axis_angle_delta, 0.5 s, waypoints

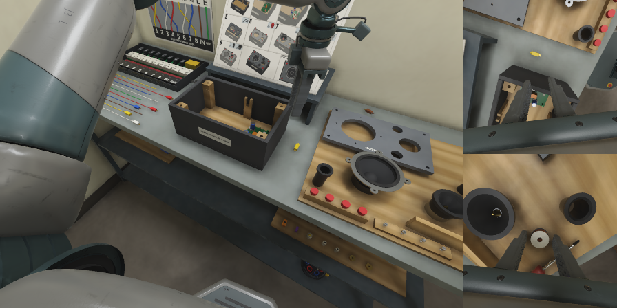R 548 -497 832, 0 0 -100, 58 -82 0, 52. L 621 20 980, 0 0 -100, -95 -31 0, 35. Base. Camera 128 24 1329, 60 22 -77, 34 -94 0

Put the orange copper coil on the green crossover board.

right position: 0.0 0.0 -0.3; rotation: 0.34 -0.92 0.19 0.1
left position: 0.0 0.0 0.0
base: 0.0 0.0 0.0
